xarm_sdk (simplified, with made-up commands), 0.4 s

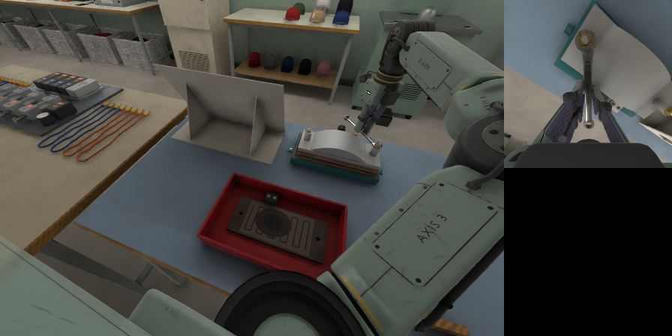R 849 -85 968, -1 1 -100, -64 76 1, 14. Base. Head 24 48. Camera 227 32 1343, 61 27 -74, 41 -91 0
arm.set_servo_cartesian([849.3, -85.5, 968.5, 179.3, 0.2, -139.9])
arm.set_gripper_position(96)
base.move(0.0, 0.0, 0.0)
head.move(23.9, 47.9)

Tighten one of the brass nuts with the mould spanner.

arm.set_servo_cartesian([854.0, -91.0, 967.5, 179.8, 0.1, -142.9])
arm.set_gripper_position(0)
base.move(0.1, -0.2, 0.0)
